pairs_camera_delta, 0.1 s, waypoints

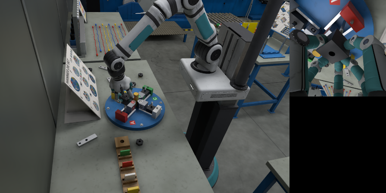R -110 -6 1079, 8 58 81, -77 -48 42, 29, tips 0 -43 146, 30 -9 145, 6 10 145, -6 12 143, -25 -7 145. Base. Camera 835, 8 -78 -62

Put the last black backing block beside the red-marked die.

position x=+1 y=+4 z=+4 rotation rx=+0.5 ry=+1.3 rz=+0.7 grip=-15 thumb thumb_x=+0 thumb_y=+29 thumb_z=-13 index index_x=-34 index_y=+9 index_z=-21 middle middle_x=-12 middle_y=-27 middle_z=-22 ring ring_x=+4 ring_y=-22 ring_z=-14 little little_x=+37 little_y=+5 little_z=-25 | base forward=+0 left=+1 turn_left=+0.0
